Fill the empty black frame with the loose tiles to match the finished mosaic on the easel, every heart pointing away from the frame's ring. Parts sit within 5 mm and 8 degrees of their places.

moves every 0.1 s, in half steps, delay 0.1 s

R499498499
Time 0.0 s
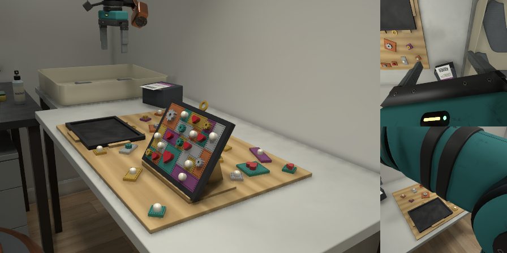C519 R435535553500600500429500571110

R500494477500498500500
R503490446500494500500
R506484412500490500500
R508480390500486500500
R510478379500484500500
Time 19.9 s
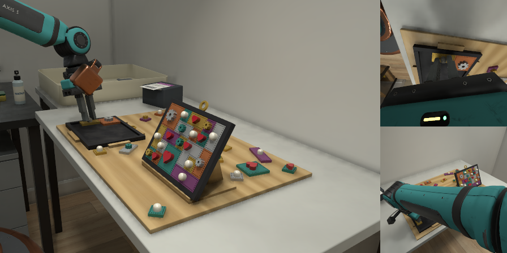C519 R424582501520597486556500583017

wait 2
R498480499
R501460496
R508444478
R520444456502496501500
R536452428503492503500
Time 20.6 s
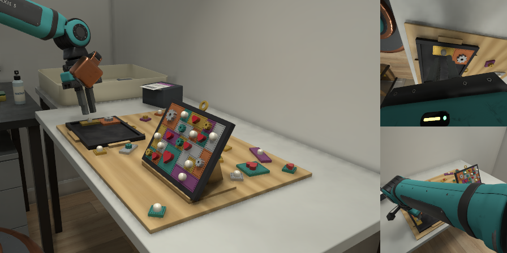C519 R426574498520597487555500583017

R547462408503490505500
R554472397503488506500
R554478393501488504500
R555484389503488503500
R555486389503488503500
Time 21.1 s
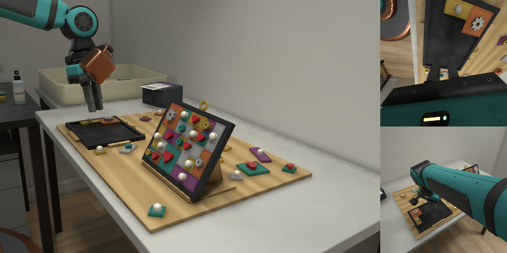C519 R438568475516598492547500588017

R556488389501488504500
R556492389501488504500
R556494389501488504500
R555494388501490504500
R556496389500490504500
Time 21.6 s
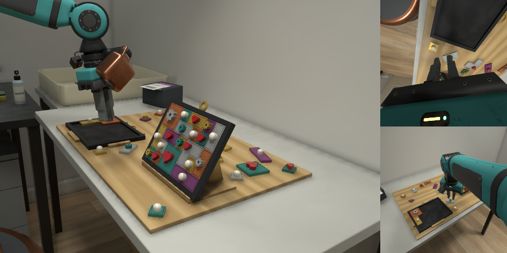C519 R451566449512599496539499592017

R556498390500488504500
R557500388500488504500
R555500388498488505500
R556502389498488505500
R556504390500488504500
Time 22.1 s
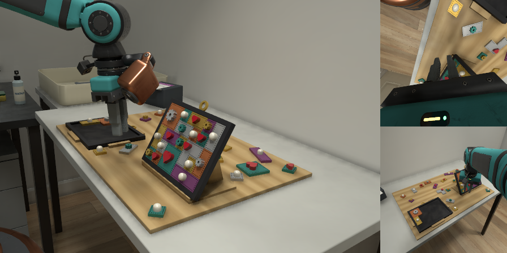C519 R465566424508600498530499596017

R556508389500488504500
R557508389500488506500
R555512390500488506500
R555516393500488506500
R551522397499488504500
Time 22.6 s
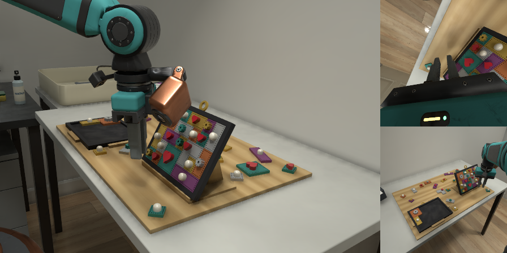C519 R478569398503600500520499598017

R546526407499490504500
R534532428499492504500
R524536451
R512528476
R503516492
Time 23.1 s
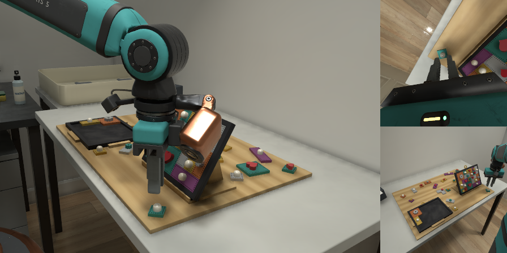C519 R486576383500600501515499599017

hold
hold
R498498500
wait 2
R498506500500498500511
R500516500
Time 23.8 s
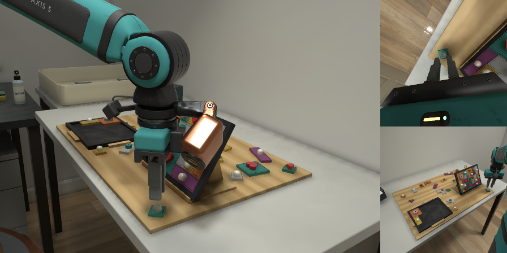C519 R486577382500600500515500599018

R500526500
R500526500
R498522500
R496516501
R496510501
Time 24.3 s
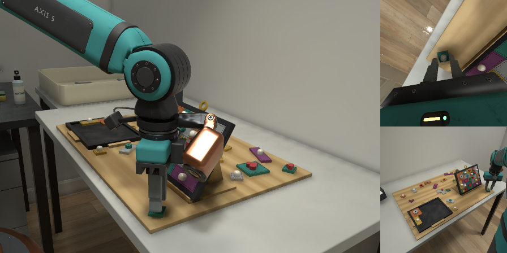C519 R486583382500600500514500599028

hold
hold
hold
R498496500500500500472
hold
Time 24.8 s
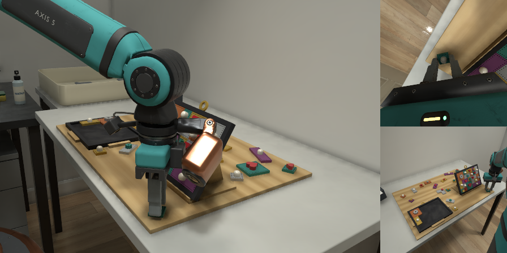C519 R486584383500600500514500599020

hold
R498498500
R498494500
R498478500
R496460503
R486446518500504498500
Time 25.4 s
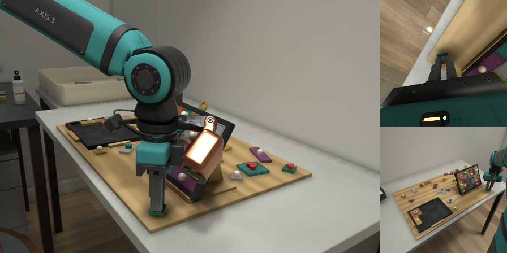C519 R486581383500600500514500599012

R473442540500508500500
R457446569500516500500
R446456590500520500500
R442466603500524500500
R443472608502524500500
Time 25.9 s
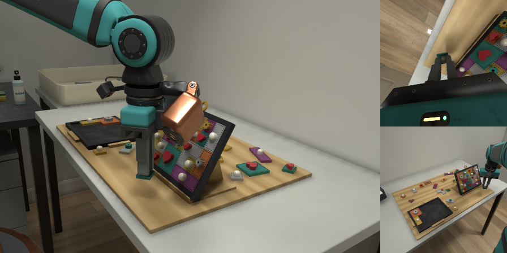C519 R477570399500600499526501597013

R446480611502524501500
R446484612503524501500
R448486615502524499500
R450488615502524499500
R454488616502524499500
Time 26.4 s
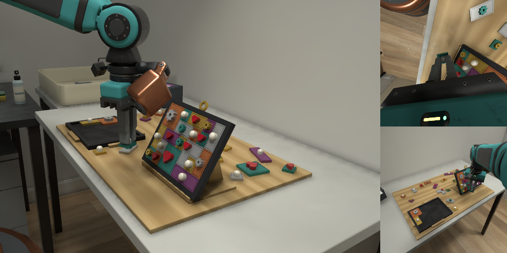C519 R465567425501600499545500589012

R456492617501524502500
R458494618501526502500
R459496620503524501500
R462496619503524501500
R465498621503524500500
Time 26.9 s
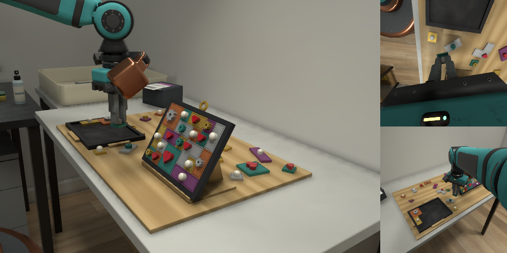C519 R456566453500600499562500579012

R468500620503524500500
R470504621503524500500
R472506622503524500500
R475510622503524500500
R479516616501524501500
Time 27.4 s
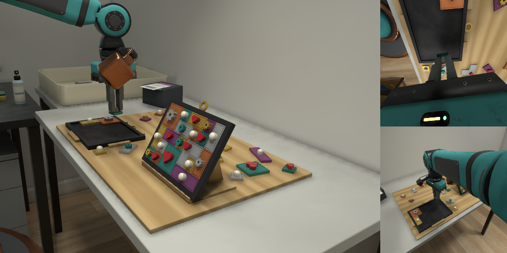C519 R449567481501600499576500565012

R482524605502522501500
R489534583502516501500
R494538557503510500500
R497536529
R498530511
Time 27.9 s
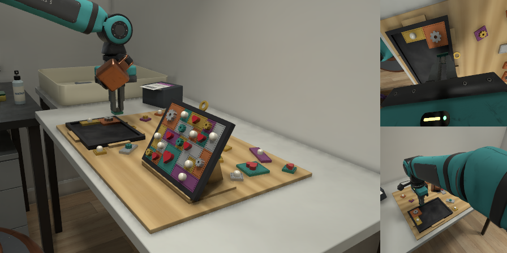C519 R447575499500600500583500555012

R499522502
R498518499
R500514500500502500500
R498510499
hold
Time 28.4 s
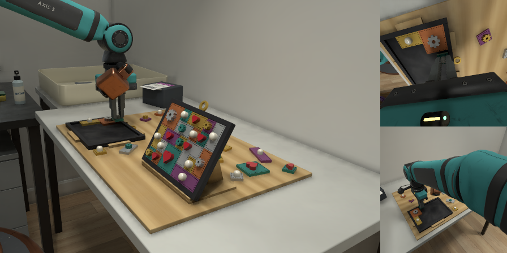C519 R446579499500600500584500555012

R498500499
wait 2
R498504499
R498510496500498500500
R498512496
R498510499
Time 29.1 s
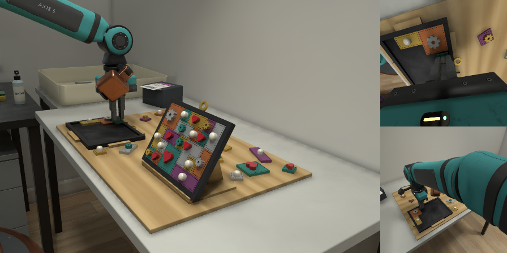C519 R446581499500600500583500555012

R499508502
R499506504
R499504504
hold
hold
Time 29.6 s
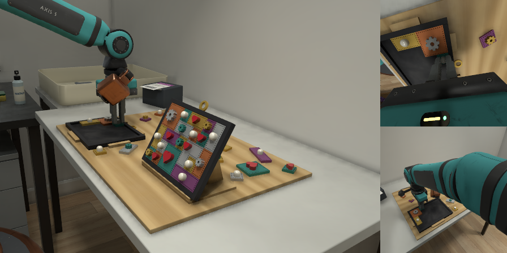C519 R447583499500600500583500555012

R497498501500500500510
R498498499500500500505
hold
R498498499
hold
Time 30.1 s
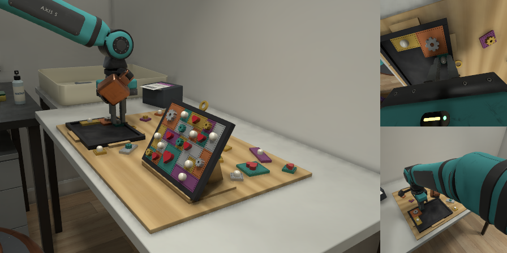C519 R446583499500600500583500555017

hold
R498478499
R501458498
R516442491500498500500
R537440481500496500500
R564448469500494500500
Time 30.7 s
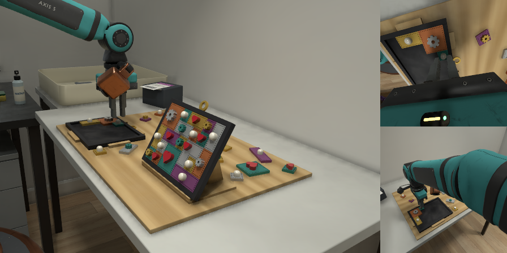C519 R448575498500600500583500556017

R585456457500492500500
R599468450500490500500
R603476446500490500500
R607484445501490498500
R606488446500490497500
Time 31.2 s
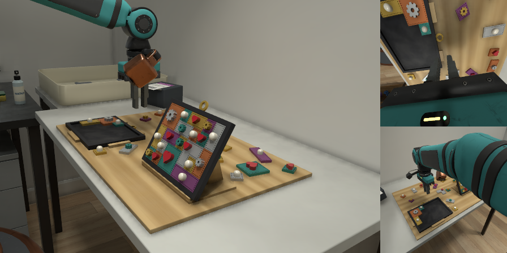C519 R469567488499600500579500562017

R605492444498490499500
R605496445498488499500
R606500446498490499500
R605504447500490497500
R605508448499490499500
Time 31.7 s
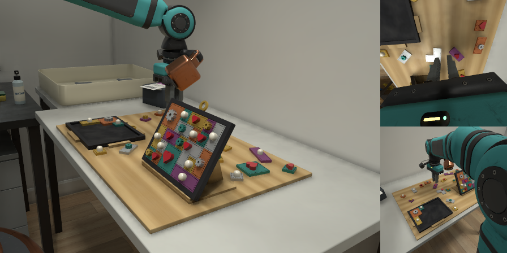C519 R495566476499600501573500568017

R604514448499490499500
R598522451499490499500
R587530455500490497500
R565536467500492497500
R541540480
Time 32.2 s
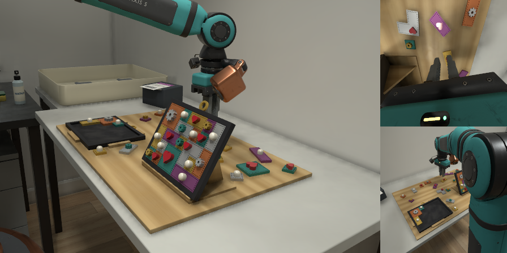C519 R518572464500600501567500574017

R516530491499498498500
R503516497
hold
hold
hold
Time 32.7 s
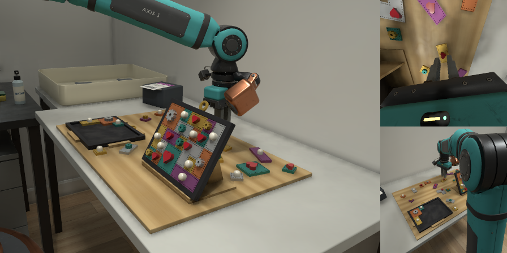C519 R522577462500600500566500575017

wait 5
R498506501500500500511
R498516501
R497526500
R497526500
R497522500
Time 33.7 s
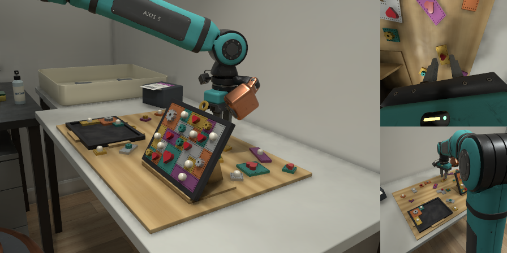C519 R522581462500600500566500575028

R497516500
R497508500
hold
hold
hold
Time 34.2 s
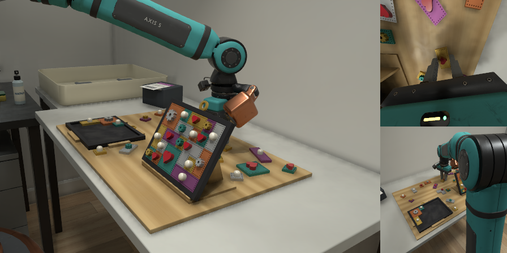C519 R522584462500600500566500575028

R497496500500500500471
hold
hold
hold
R498486501
R498468501
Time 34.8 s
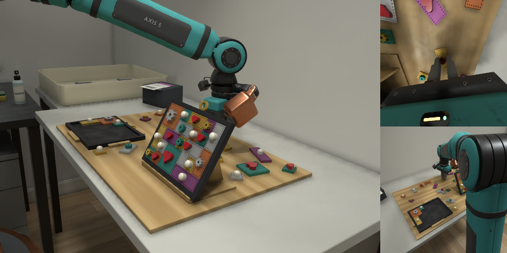C519 R522584462500600500566500575015

R494452502500492500500
R487448503500480500500
R474452509500462500500
R457456516500444500500
R444462521500430500500
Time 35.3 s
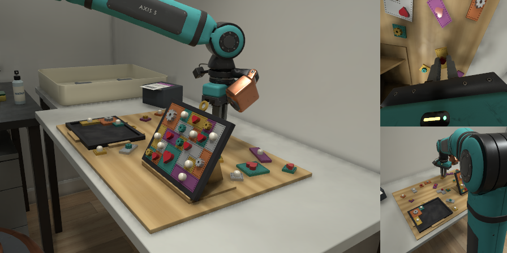C519 R518574464500600500548500588015

R437466523502426499500
R434474524502426499500
R432480526500426500500
R431482527500426500500
R432486527500426500500
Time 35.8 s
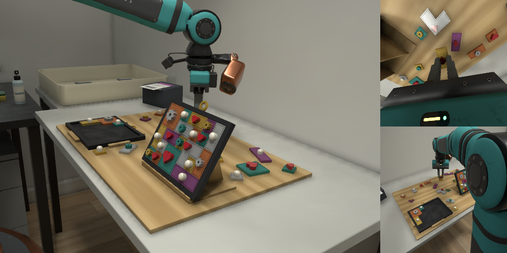C519 R503568470500600500489500599015

R431486526500426500500
R430488526500426500500
R430490527500426500500
R430490527502426501500
R431494526502426501500
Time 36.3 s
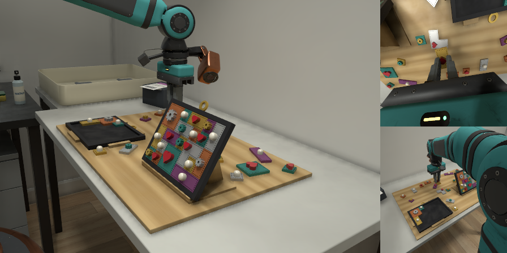C519 R487566476500600500434501575015

R431494527501426501500
R430496527500426500500
R429498527500424500500
R431500527500424500500
R431504527500426500500
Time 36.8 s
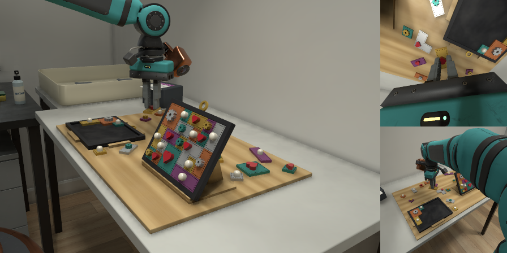C519 R471566482501600500402501522015

R432506527500426502500
R432510527502426502500
R435516524502428502500
R440524521502432500500
R454528517500442500500
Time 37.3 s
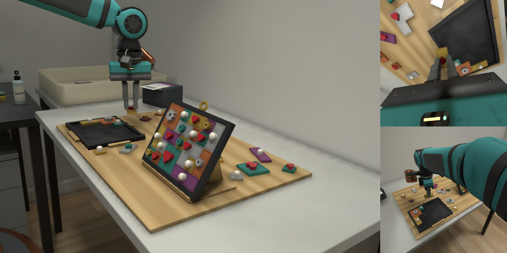C519 R456569489500600500407500463015

R470532512500458500500
R486530506500476500500
R495528501
R497524501
R498520499
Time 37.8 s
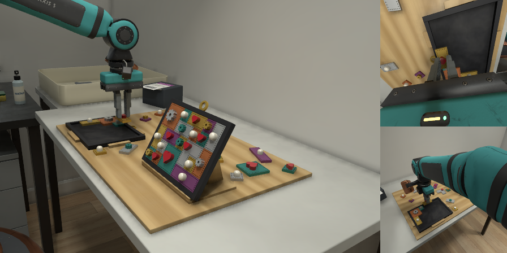C519 R452577490500600500416500445015

R498516499
R498510499
R498506499
hold
hold
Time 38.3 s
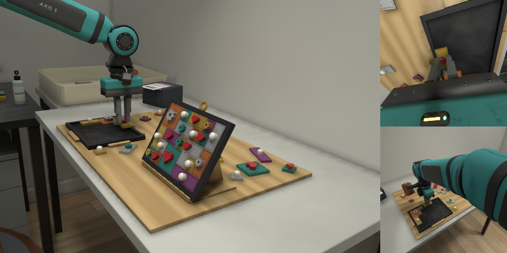C519 R452580490500600500416500446015

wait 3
R498498499
hold
hold
R498504499500498500500
R500508500
R500510500
R500510500
R499508502
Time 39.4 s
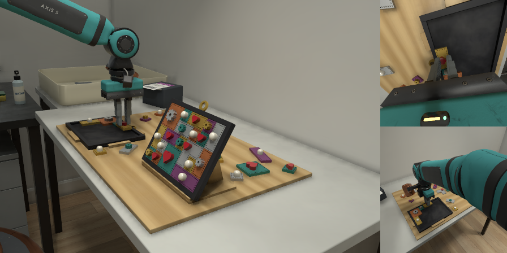C519 R452582490500600500417500445015

R498506506
hold
hold
R500500500
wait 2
R500498500501500498510
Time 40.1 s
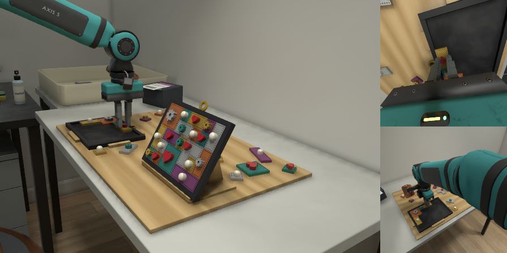C519 R452583491500600500417500445015

R500498500501500498503
hold
hold
R498498499500500500500
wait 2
R498478499
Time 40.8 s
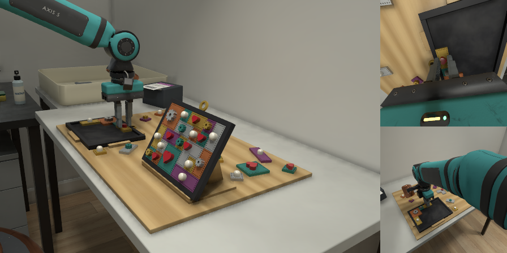C519 R452583491500600500417500445018

R499458497
R510438488497510498500
R525432473492522494500
R550438452485536493500
R571450431479546492500
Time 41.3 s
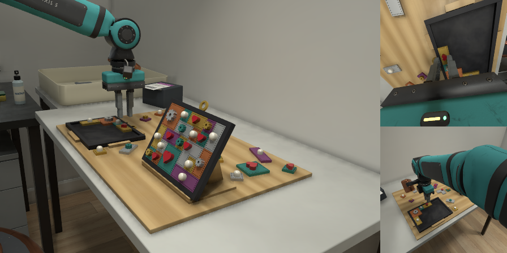C519 R455572488502600497412500452018

R586466418477554492500
R590480413474556493500
R591492412474554495500
R591504411473554498500
R585518417473552499500
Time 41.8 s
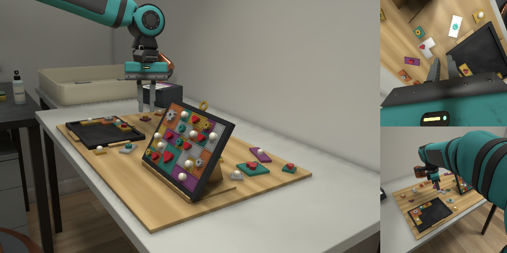C519 R476566469501597478400499493018

R576532426475548501500
R554544447482536500500
R533548466488524500500
R512536486492512499500
R503520494
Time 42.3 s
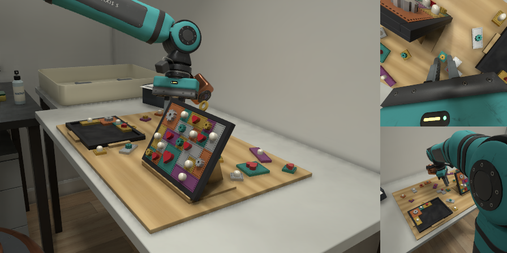C519 R490575456491593465403500525018

hold
R498500500500500500500
hold
hold
hold
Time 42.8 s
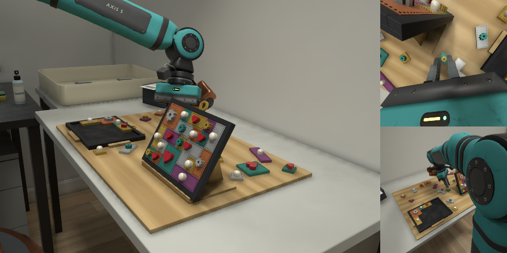C519 R490577455490593464403500526018

R498506500500500500512
R498516502
R500524502
R500524502
R498522500
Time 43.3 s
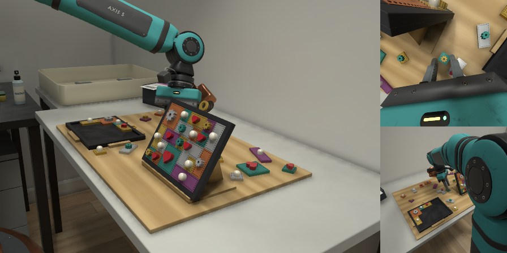C519 R490580456490593464403500526030

R496516499
R498508500
hold
hold
hold
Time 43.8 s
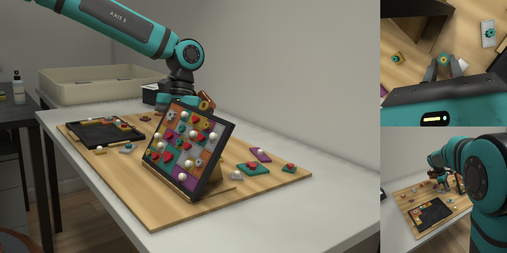C519 R490584456490593464403500526030

R496496499500500500470
hold
hold
hold
R498492500
R498466500
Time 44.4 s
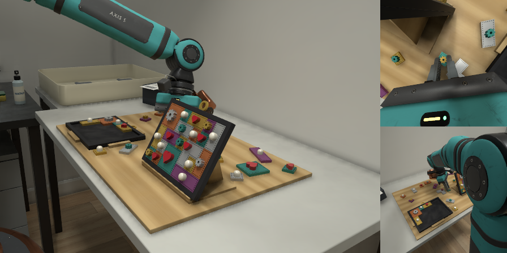C519 R490583456490593464403500526015

R496438501
R481424509
R461430519
R433444533500498500500
R411456546
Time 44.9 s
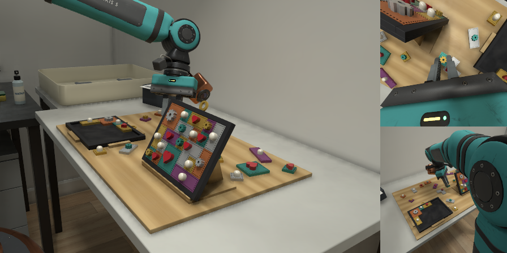C519 R484569459491593464403500525015

R397468554500498500500
R393476555500498500500
R392484556
R391488557
R391494557502498502500
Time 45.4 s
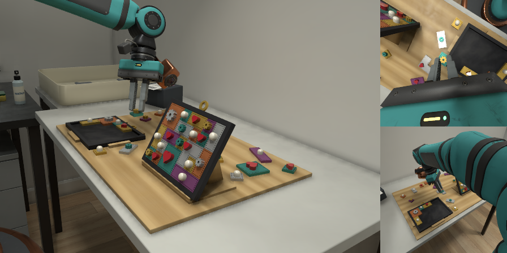C519 R460564472492593463403501523015

R391496557
R391500556
R390504558
R392508556502498500500
R395514554
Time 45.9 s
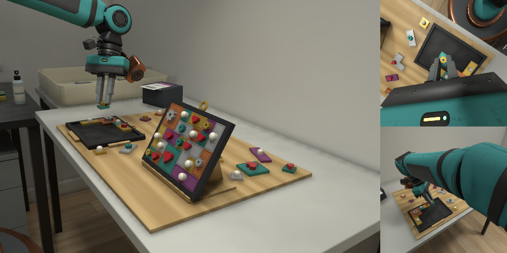C519 R435565485493593463402501521015

R399522552
R409532548502500502500
R430540535
R455544522
R478540510
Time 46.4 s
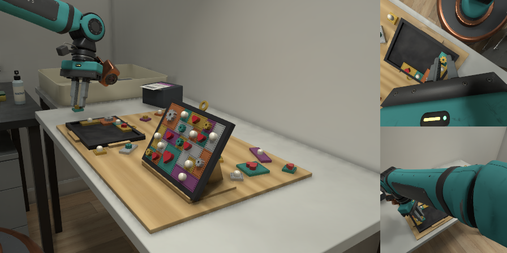C519 R416572495493593463402500520015

R491532504
R498524502
R500518500
R500514500
R498508498
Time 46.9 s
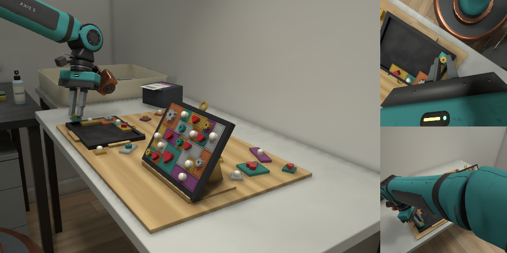C519 R416578496492593464402500521015

R498504498
R498502498
hold
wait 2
R500500500
R500502498
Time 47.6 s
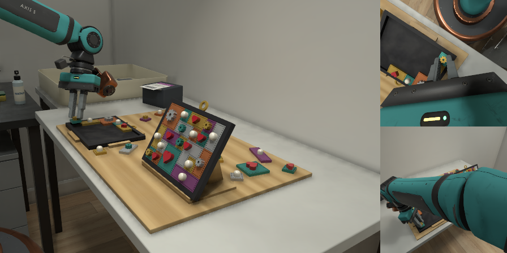C519 R416579495492593464402500521015

R500506498
R500506498
R498506500
R498506500
R498506502
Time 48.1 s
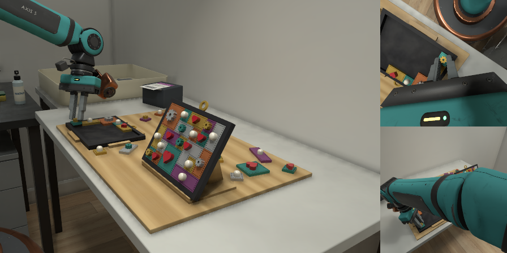C519 R416581495492593464402500521015

R498504502
R498502502
hold
R498500500
hold
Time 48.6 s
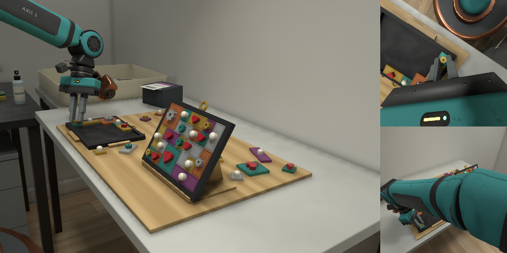C519 R416582496492593464402500521015

hold
hold
R498498500500500500510
R498498500500500500504
hold
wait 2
